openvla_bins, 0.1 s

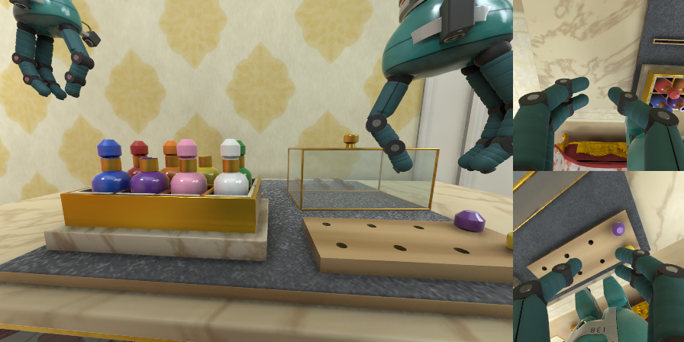R 191 -15 181, 8 99 9, 86 -3 -51, 39, tips 0 -28 146, 12 27 147, -12 27 147. L -339 -145 297, 1 99 14, 100 1 -9, 22, tips 0 20 145, 12 -19 146, -12 -19 147. Base. Head 5 8. Camera 918, 0 -99 -14

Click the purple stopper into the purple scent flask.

139 134 128 128 133 130 79 128 128 128 128 128 128 128 128 128 128 128 128 128 128 128 45 128 128 128 128 128 128 128 128 128 128 128 128 128 128
